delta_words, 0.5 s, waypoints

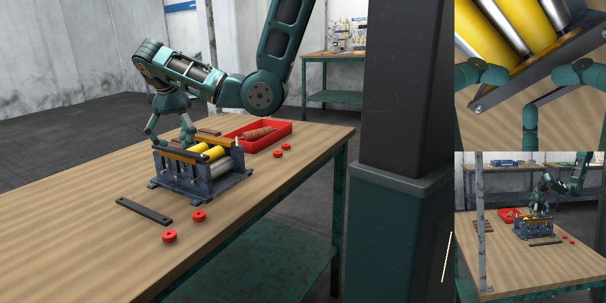R -157 279 803, -1 100 -1, -26 -1 -96, 48, tips 0 -32 137, 28 16 136, -28 16 137. Base. Camera 411, -3 36 93, 100 9 0

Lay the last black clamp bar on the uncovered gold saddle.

R left 58 down 39 near 67 ccw 22 close 1t500500500i500500500m500500500 B500500500
